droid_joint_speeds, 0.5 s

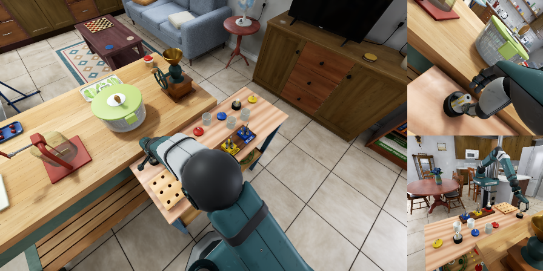R joints -91 52 88 1 0, 34 669 82, 0 4 -100, -2 100 4, 34, tips 15 22 124, 24 72 125, 6 71 125. Torso joints 726. Base. Head 50 57. Camera -15 227 805, 35 42 -84, 77 -64 0

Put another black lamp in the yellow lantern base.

[0.00, 0.10, -0.04, -0.07, 0.00, 0.64, 0.000, 0.000, 0.000, 0.000, 0.000, 0.000, 0.000, 0.000, 0.000, 0.000, 0.000, 0.000, 0.000, 0.00, 0.00]
